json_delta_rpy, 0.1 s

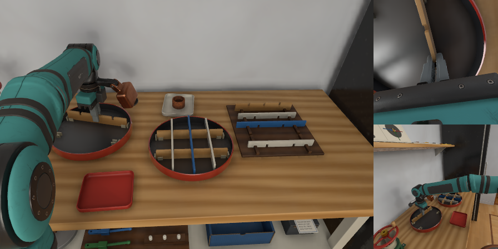R 738 147 912, 1 2 -100, 99 -11 0, 5. Camera 42 -203 1475, 77 4 -63, 6 -100 2

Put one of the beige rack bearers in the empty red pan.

{"arm": {"position": {"x": -0.3, "y": 0.5, "z": -0.7}, "rotation": {"roll": -0.4, "pitch": 0.1, "yaw": 0.0}, "grip": 0.00}}
